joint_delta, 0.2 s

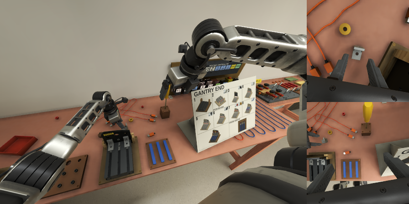R joints 114 70 -96 132 -92 87 -118, 387 -251 311, 37 0 -93, 0 -100 0, 110. L joints 55 -4 -45 50 -137 88 128, 540 -16 60, 0 -21 -98, -100 -3 0, 42. Torso joints 482. Base. Camera 118 -34 545, 70 -31 -64, -41 -91 0

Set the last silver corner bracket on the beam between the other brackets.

L498490496481495479501500 B500500500
